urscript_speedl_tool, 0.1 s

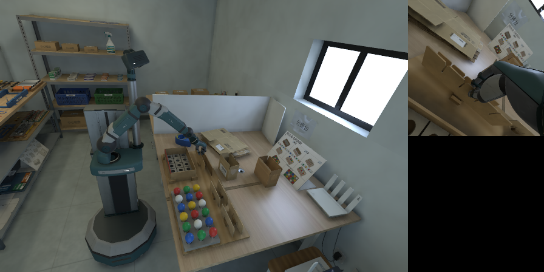R 59 885 1231, 0 100 0, 95 0 31, 0, tips 15 40 124, 24 53 125, 7 52 125. Base. Camera 1761, 5 51 86, 100 -10 0

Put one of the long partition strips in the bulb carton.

speedl(in_tool([0.004, -0.103, -0.142, -0.06, 0.02, 0.00]), a=5)
rq_move(254)
set_thumb([0.000, 0.000, 0.000])
set_index([0.000, 0.000, 0.000])
set_middle([0.000, 0.000, 0.000])
set_base([0.000, 0.000, 0.00])
